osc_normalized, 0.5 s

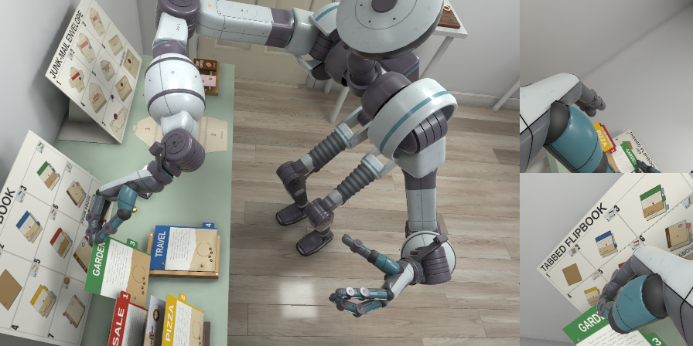R 933 106 1005, 61 73 -31, 65 -68 -34, 0, tips 31 65 147, 30 80 156, 5 76 155. L 515 418 1033, 65 -76 8, -75 -65 -13, 119, tips 21 13 152, 30 -130 154, 6 -130 154. Base. Camera 928 509 1773, -41 -42 -81, -84 52 15

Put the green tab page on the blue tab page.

[-0.347, -0.221, -0.143, 0.156, 0.573, -0.099, 1.00, 0.000, 0.000, 0.000, 0.000, 0.000, 0.000, 0.000, 0.000, 0.000, 0.000, 0.000, 0.000, 0.000, 0.000, 0.000, -1.00, 0.000, 0.000, 0.000, 0.000, 0.000, 0.000, 0.000, 0.000, 0.000, 0.000, 0.000, 0.000]
